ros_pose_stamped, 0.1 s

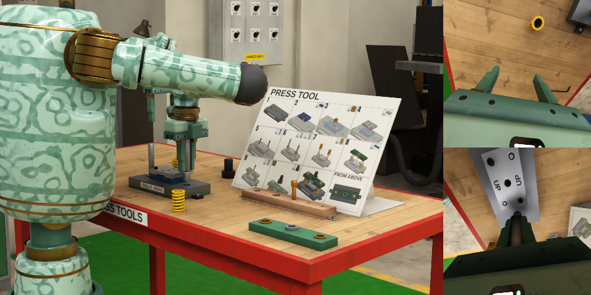R 343 -49 78, -1 0 -100, 97 26 -1, 19. L 431 303 159, -1 0 -100, -97 -26 0, 72. Base. Camera -397 -1616 439, 47 87 -18, 88 -47 0
right_pose: {position: {x: 0.3430, y: -0.0491, z: 0.0780}, orientation: {x: -0.610, y: -0.792, z: 0.004, w: 0.005}}
right_gripper: {position: 0.0187}
left_pose: {position: {x: 0.4312, y: 0.3028, z: 0.1591}, orientation: {x: 0.793, y: -0.609, z: -0.002, w: 0.001}}
left_gripper: {position: 0.0719}
base: {forward: 0.0000, left: 0.0000, turn_left: 0.000}

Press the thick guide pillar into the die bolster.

right_pose: {position: {x: 0.3443, y: -0.0495, z: 0.0686}, orientation: {x: -0.610, y: -0.792, z: 0.004, w: 0.005}}
right_gripper: {position: 0.0000}
left_pose: {position: {x: 0.4312, y: 0.3026, z: 0.1591}, orientation: {x: 0.793, y: -0.609, z: -0.002, w: 0.001}}
base: {forward: 0.0001, left: 0.0001, turn_left: 0.000}
